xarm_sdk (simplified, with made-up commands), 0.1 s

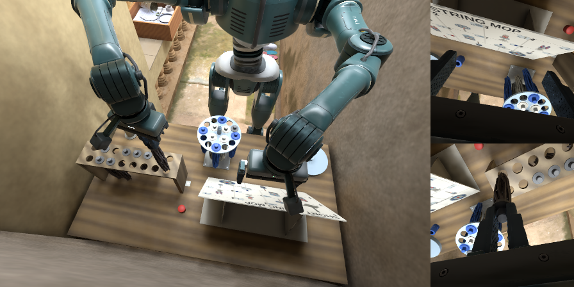R 554 -239 393, -1 1 -100, -20 -98 0, 12. L 608 58 373, 0 1 -100, 1 -100 -1, 110. Base. Camera 778 -46 841, -48 -6 -87, -15 99 2
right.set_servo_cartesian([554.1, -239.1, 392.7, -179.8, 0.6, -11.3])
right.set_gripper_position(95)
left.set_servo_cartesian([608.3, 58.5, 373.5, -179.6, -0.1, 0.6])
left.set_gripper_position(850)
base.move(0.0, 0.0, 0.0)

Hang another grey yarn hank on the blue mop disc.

right.set_servo_cartesian([532.4, -223.0, 427.7, -179.8, 0.6, -7.9])
right.set_gripper_position(2)
left.set_servo_cartesian([608.3, 58.5, 373.3, -179.6, -0.1, 0.6])
base.move(-0.1, 0.0, 0.0)
